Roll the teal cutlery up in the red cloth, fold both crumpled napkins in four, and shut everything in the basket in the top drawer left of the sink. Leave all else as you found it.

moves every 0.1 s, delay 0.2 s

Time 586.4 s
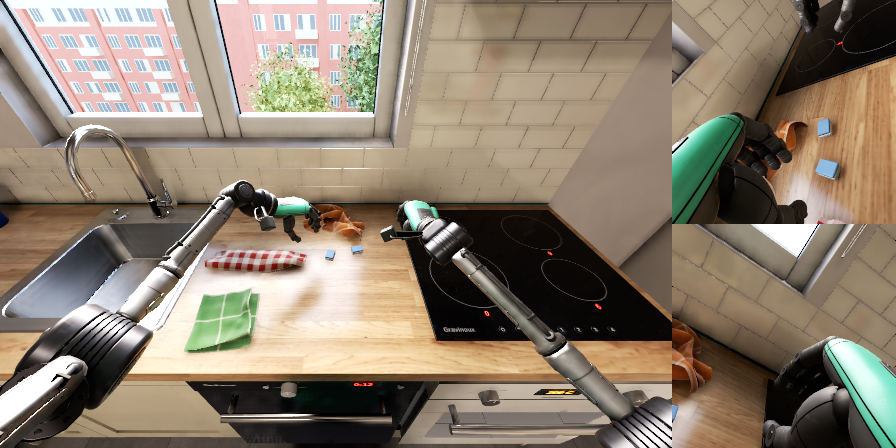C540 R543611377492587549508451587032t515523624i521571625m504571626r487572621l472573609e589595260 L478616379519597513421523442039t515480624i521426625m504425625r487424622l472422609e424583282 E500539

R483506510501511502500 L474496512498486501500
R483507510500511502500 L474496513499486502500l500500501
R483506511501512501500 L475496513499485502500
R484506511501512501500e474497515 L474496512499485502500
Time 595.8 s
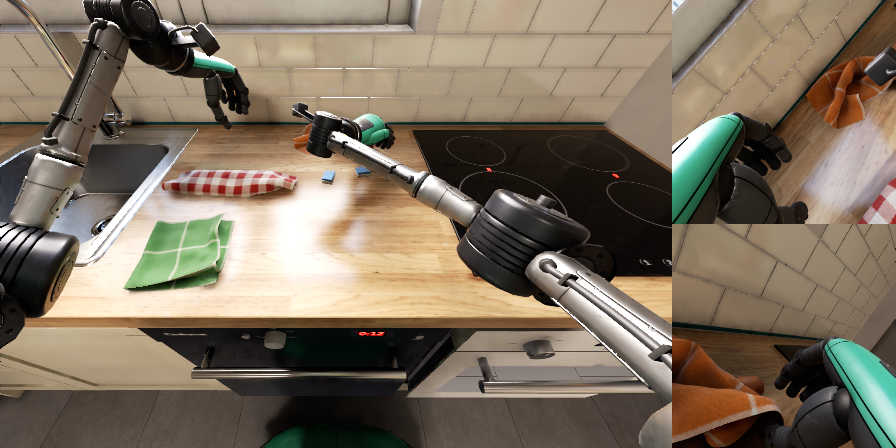C547 R520587393522587545568453557033t515523624i521571625m504571626r487572621l472573609e550557293 L446559380505599513466514407042t515482624i521425625m504425626r487424622l472422610e412559284 E500539

hold
hold
Rt500504501i500495500m500494500r500496500l501495500
R500500500
Rt500505500i500494500m500494499r500496500l500495500
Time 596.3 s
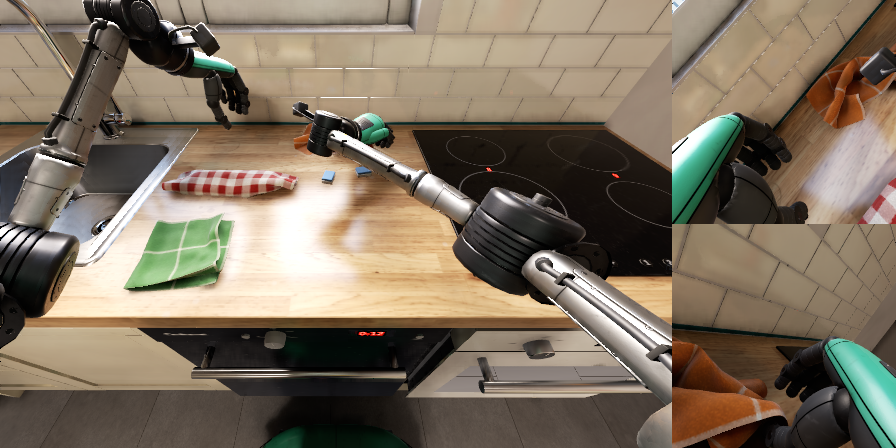C547 R520587394522587545567453557032t515523624i521571626m504571626r487572621l472573609e549557293 L446559380505599513466514407042t515482624i521425625m504425626r487424622l472422610e412559284 E500539

Rt500506500i500494500m500494500r500496500l500495500
Rt500505500i500494500m500494500r500496500l500495500
Rt500505500i500494500m500495500r500496500l500495500
Rt500505500i500494500m500494500r500496500l500495500
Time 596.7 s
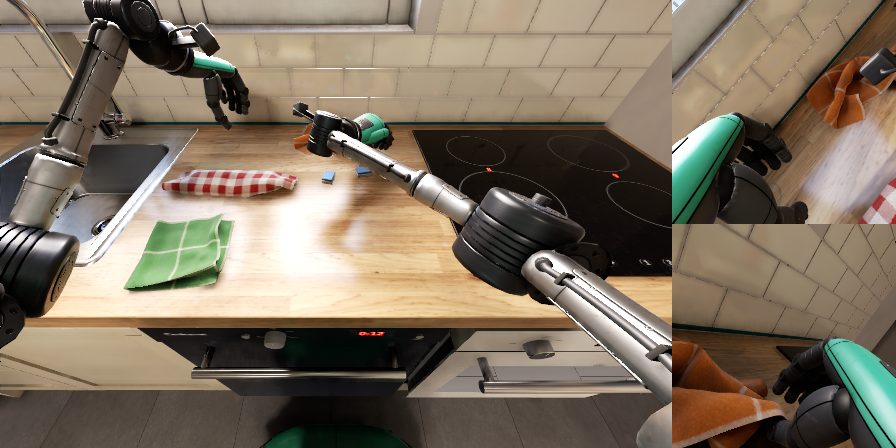C547 R520587394522587545568453557018t515530625i521563626m504562626r488566621l472566609e549557293 L446559380505599513466514407042t515482624i521425625m504425626r487424622l472422610e412559284 E500539

Rt500505500i500494500m500494500r500496500l500495500
Rt500505500i500494500m500494500r500496500l500495500
Rt500505500i500494500m500494500r500496500l500495500
Rt500506500i500493499m500494500r500496500l500495500
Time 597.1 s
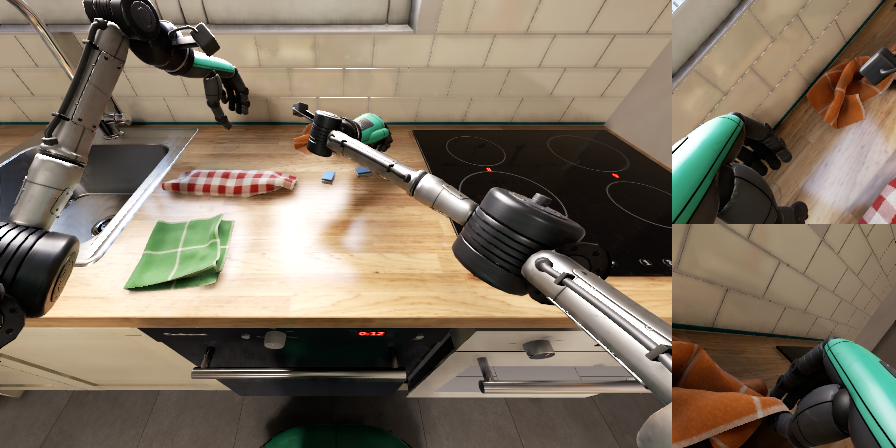C547 R520587394522587545568453557005t515535625i521556626m504555626r488561621l472560609e549557293 L446559380505599513466514407042t515482624i521425625m504425626r487424622l472422610e412559284 E500539

Rt500506499i500493498m500494499r500496500l500494500
Rt500508499r500495500l500494500
Rt500507499i500497499m500498499r500495500l500495500
Rt501512496i499493498m501497499r500492500
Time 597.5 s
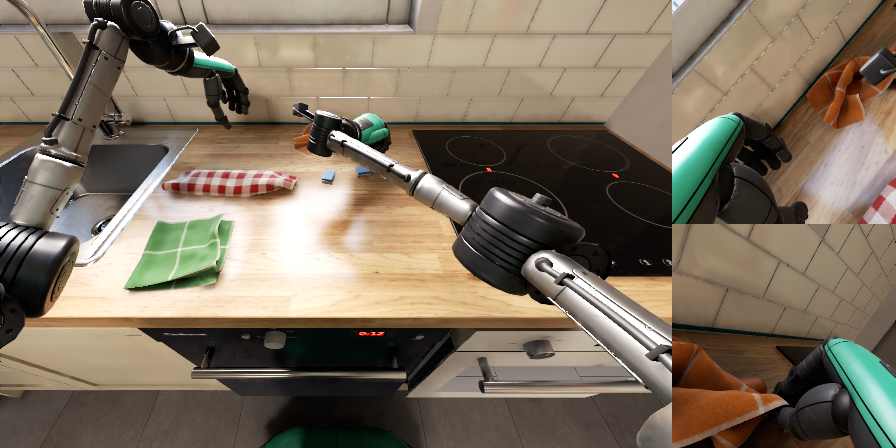C547 R520587394522587545568453557000t515538625i521551626m504549626r487556621l472553609e549557293 L446559380505599513466514407042t515482624i521425625m504425626r487424622l472422610e412559284 E500539

Rt502520492i498488495m501494497
Rt503526488i498484493m501492496
hold
hold
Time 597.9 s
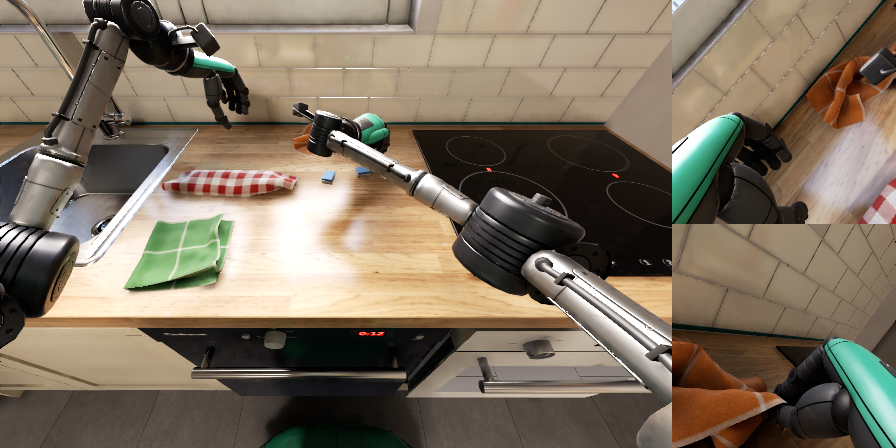C547 R520587394522587545568453557000t515539625i521549625m504547625r487548622l472549609e549557293 L446559380505599513466514407042t515482624i521425625m504425626r487424622l472422610e412559284 E500539

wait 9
R501499500500498500500 L501500500r500503500l500503500
R501497499500496500500 L503500501500499500500t500494499i500502500m500502499
R502496499500492499500 L506501502500498500500t500498500i500501500m500503499r500502500l500500499
R502495499499489499500 L508501503500497501500t500496500i500501500m500502500r500501500l500501500
R504494499499487498500 L509502504499497501500t501489498i500506499m500504499l500501500
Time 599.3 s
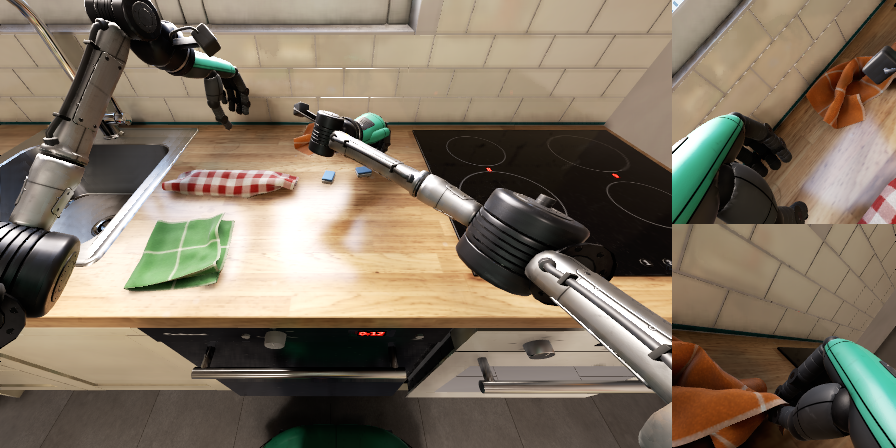C547 R520587394521586546566453559000t514539625i520549625m503547625r487547621l472549609e551557293 L446559380505599513467514407040t515481624i521425625m504425625r487427622l472424610e413559284 E500539

R503493498499486498500 L509502505499497501500t500499500i500501500m500499500
R503493498499485498500e529498498 L510503505499497500500t500493499i500504500m500502500
R503492499498485499500 L510503504499497500500t499506502i500498501m500499501
R503492499499485499500 L511504504499496500500
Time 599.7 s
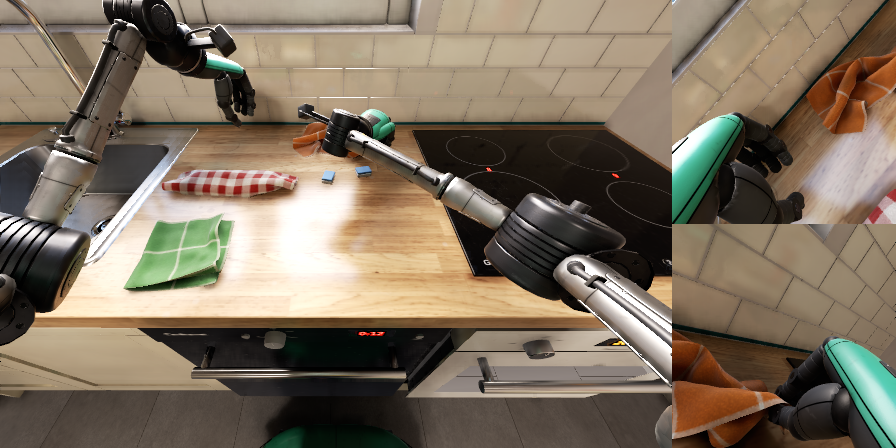C547 R521584394515587548554452570000t514539625i520549625m503547625r487547621l472549609e561559293 L449560382503599512471512405028t516472623i521430624m504429624r487428622l472425609e415558285 E500539

R503494498499485498500 L513505505499496501500
R504496498500485497500 L514506506499495501500t500502500
R504495499500485498500 L515506507499495500500
R504496498500485498500 L517507507499494500500
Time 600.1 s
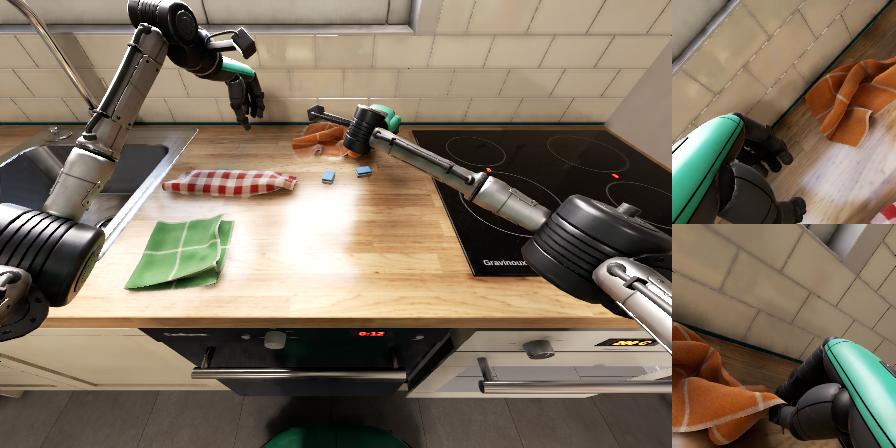C547 R522582393507587549537452580000t514539625i520549625m503547625r487547621l472549609e572558291 L454562384503599510475511404035t515478625i521428625m504428625r487428622l472425609e419558287 E500539

R504495498501485498500 L517508507499494500500
R504496498501485497500 L517508507499494500500
R503496499500485497500 L517508507500495500500
R503496499500485497500 L517507508500495501500
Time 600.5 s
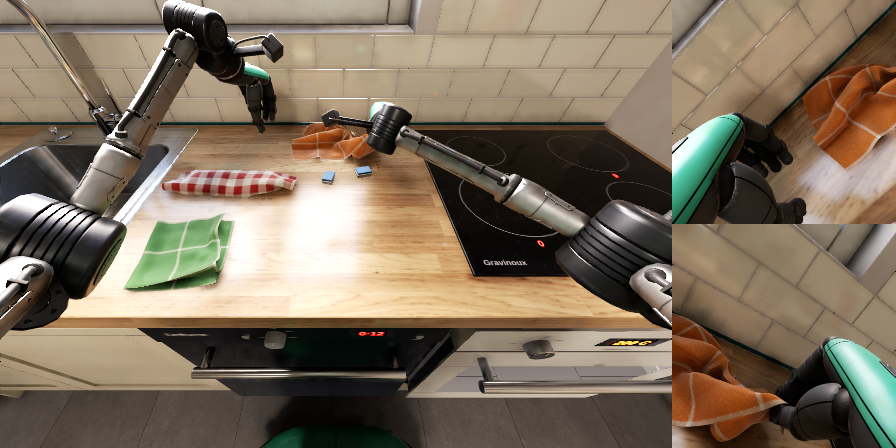C547 R523580393499587550517451585000t514539625i520548625m503547625r487547621l472549609e581558288 L460565387502600509483509402035t515478624i521428625m504428625r487428622l472425609e424557289 E500539

R504496499501485498500e518492494 L517508507499494501500
R504496498501485498500 L518508507499494500500
R505496499500486498500 L517508507499494500500
R504496499500486497500 L516507507500495500500
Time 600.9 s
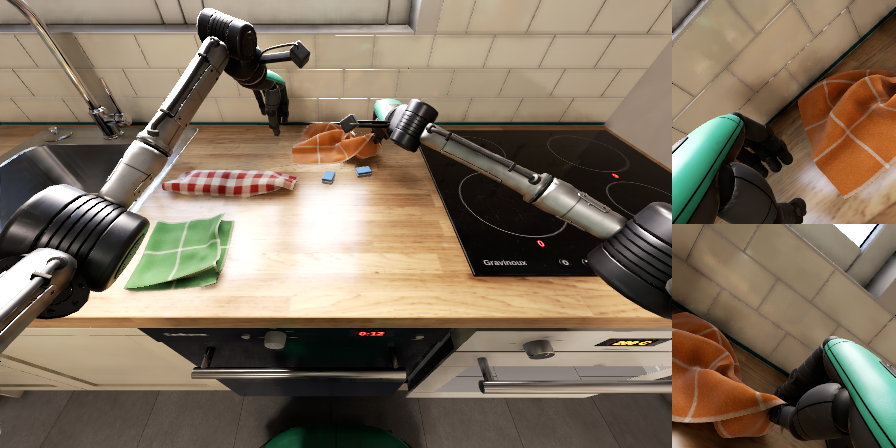C547 R524579393492586550497450587000t513539625i520548625m503547625r487547621l472549609e588556286 L467569390500600507491507401035t515478624i521428625m504428625r487428622l472425609e431555292 E500539

R503496499500487498500 L514507506500495500500
R502497499500490498500 L511505505500496500500
R502498499500494499500 L507503503
L503501501
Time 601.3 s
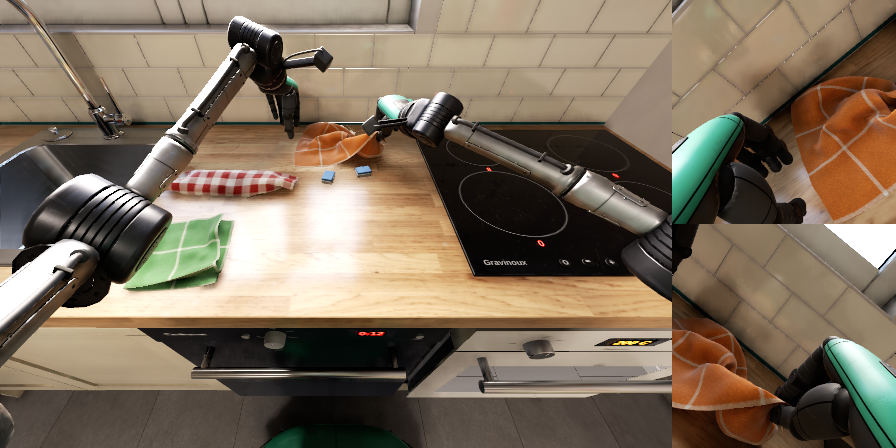C547 R525577392486587548478450584000t513540625i520548625m503547625r487547621l472549609e593552284 L474572393500600506498506400035t515478624i521428625m504428625r487428622l472425609e438554293 E500539

R500500499500499500500
hold
hold
hold
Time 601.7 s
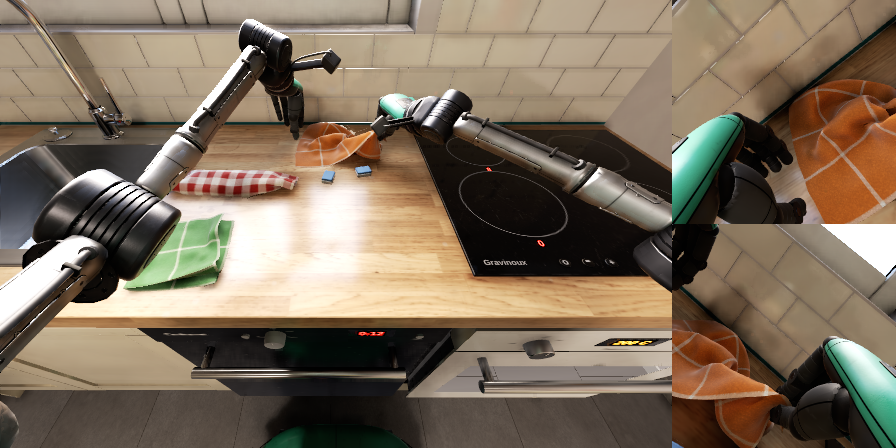C547 R526577392484587547473450582000t513540625i520548625m503547625r487547621l472549609e594551284 L476573394500600506500506400035t515478624i521428625m504428625r487428622l472425609e440553294 E500539

L501503498499500500500t500502500i500498500m500498500r500498500l500498500
L502506497
L504512494499501500500t500502500
L505517492499501500500
L505521490498501500500
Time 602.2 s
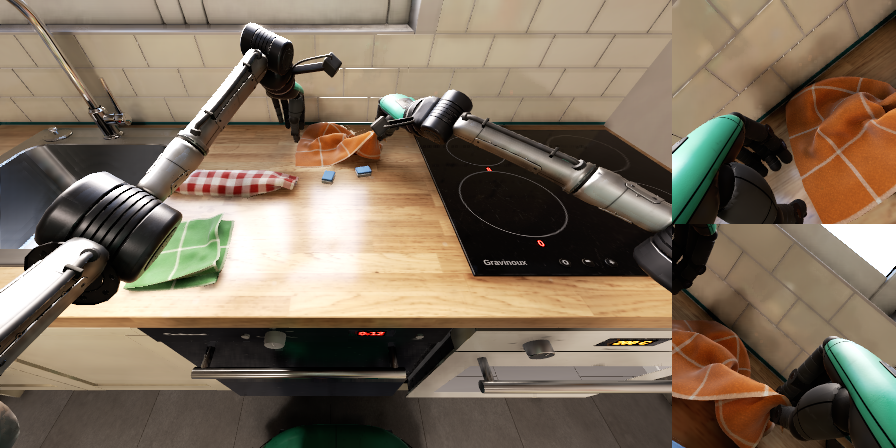C547 R526577392484587547473450582000t513540625i520548625m503547625r487547621l472549609e594551284 L476575393500600505500505400038t515480624i521426625m504426625r487426622l472424609e440553293 E500539

L505521491498502500500
L504520492
L503517494
L501514496
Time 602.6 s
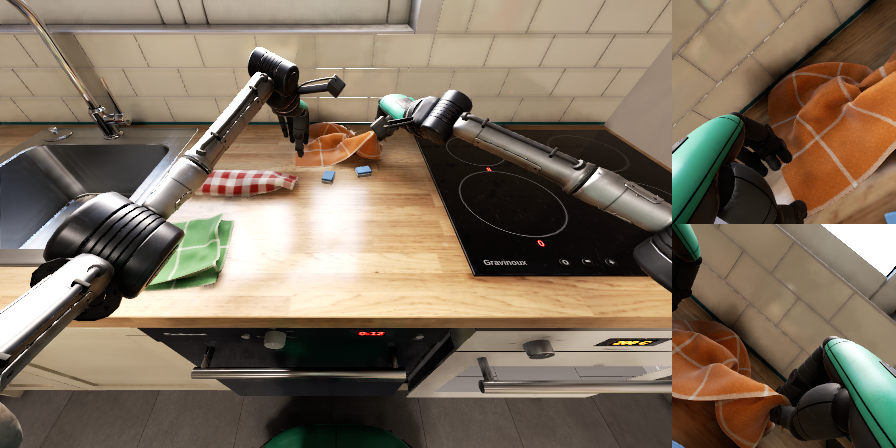C547 R526577392484587547473450582000t513540625i520548625m503547625r487547621l472549609e594551284 L479583389500600503498503400039t515480624i521426625m504426625r487426622l472424609e439559292 E500539

L500511498
L500508499
L500505500
L500503500
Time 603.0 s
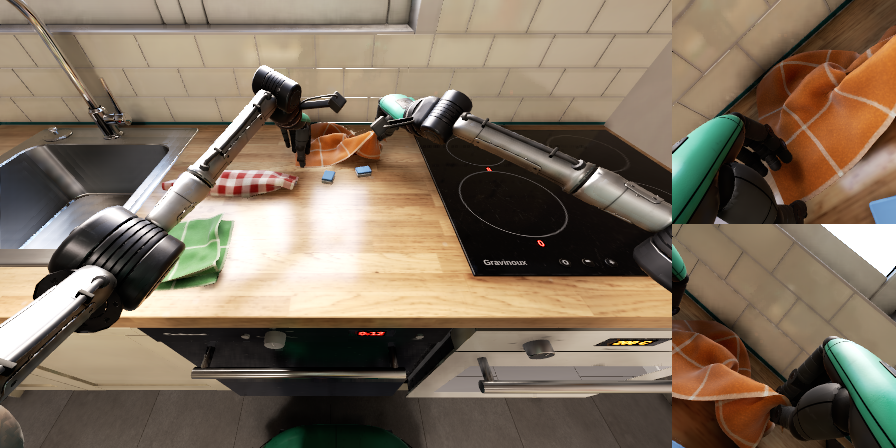C547 R526577392484587547473450582000t513540625i520548625m503547625r487547621l472549609e594551284 L479589388500600503498503400039t515480624i521426625m504426625r487426622l472424609e438563290 E500539

hold
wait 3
L500501499
L500502499
L500503500
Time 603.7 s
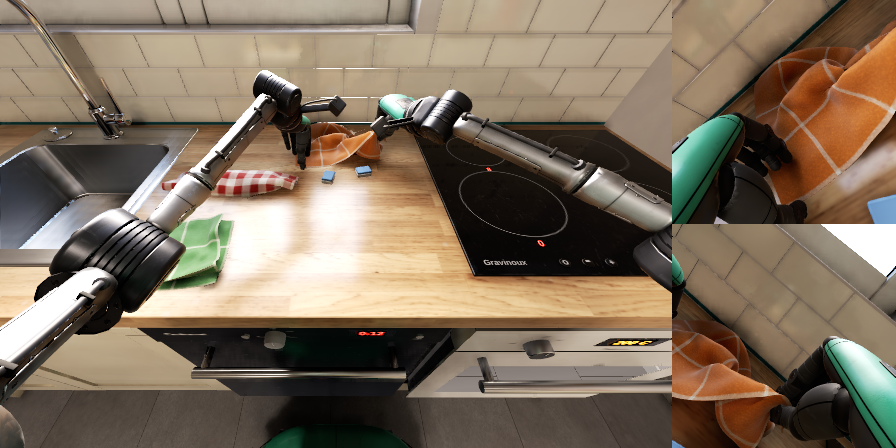C547 R526577392484587547473450582000t513540625i520548625m503547625r487547621l472549609e594551284 L479590388500600503498503400039t515480624i521426625m504426625r487426622l472424609e438563290 E500539

L500503500
hold
hold
hold
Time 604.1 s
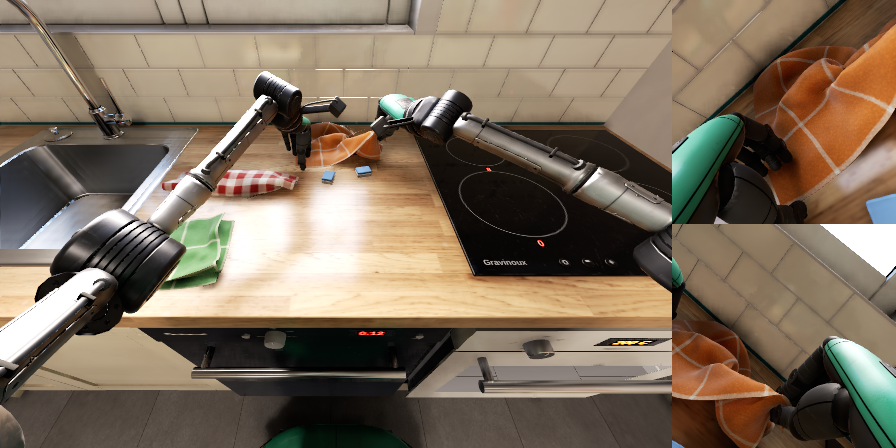C547 R526577392484587547473450582000t513540625i520548625m503547625r487547621l472549609e594551284 L479590388500600503498503400039t515480624i521426625m504426625r487426622l472424609e438564290 E500539

hold
L500504500t501500500
hold
L500503500
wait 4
L500503500499500500500t502501501
hold
L500503501498500501500t502501501
L500503500498500501500
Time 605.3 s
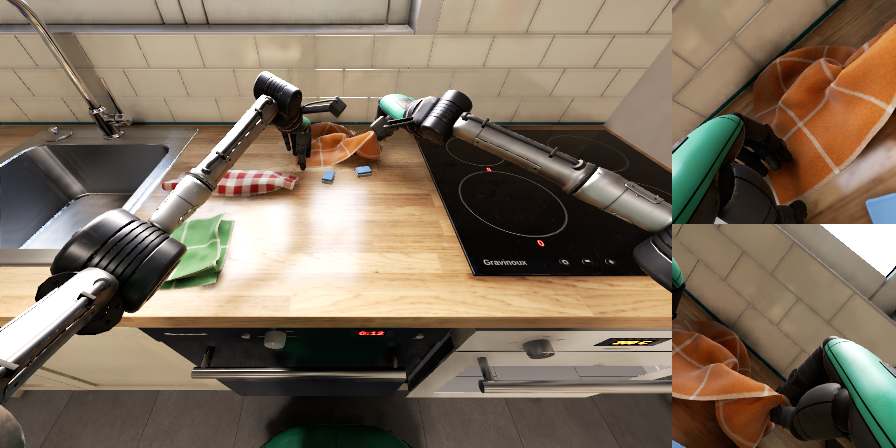C547 R526577392484587547473450582000t513540625i520548625m503547625r487547621l472549609e594551284 L479590388500600502498502400039t515480624i521426625m504426625r487426622l472424609e438563290 E500539

L500503500
L500503500499500500500
hold
hold
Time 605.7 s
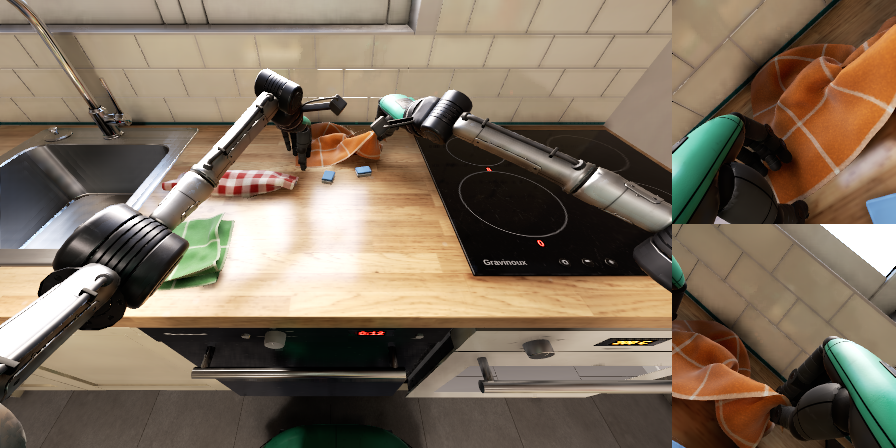C547 R526577392484587547473450582000t513540625i520548625m503547625r487547621l472549609e594551284 L479590388500600500497500400040t516481625i521426625m504426625r487426622l472424609e439562291 E500539

Lt499500499
Lt499499499i501500500
Lm499499500
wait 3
Lt500496500i500504500m500504500r500505500l500504500
hold
Lt500496500i500504500m501505500r500505500l500505500
